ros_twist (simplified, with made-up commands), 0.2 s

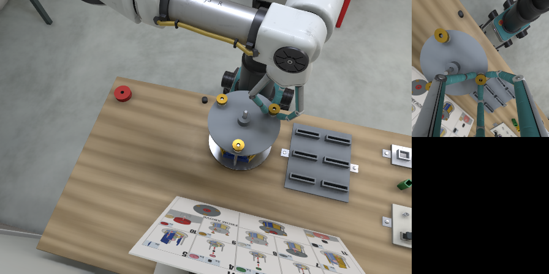R 415 94 150, -1 0 -100, -44 90 0, 27, tips 0 -18 199, 17 11 199, -18 11 199. Camera 782 75 738, -37 -17 -91, -35 94 -3

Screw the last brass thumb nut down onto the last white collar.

twist: {linear: {x: 0.002, y: 0.005, z: 0.004}, angular: {x: 0.01, y: -0.01, z: 1.97}}
gripper: {position: 0.030}
thumb: {thumb_x: 0.000, thumb_y: -0.012, thumb_z: 0.000}
index: {index_x: 0.007, index_y: 0.001, index_z: 0.004}
middle: {middle_x: -0.002, middle_y: 0.004, middle_z: 0.003}
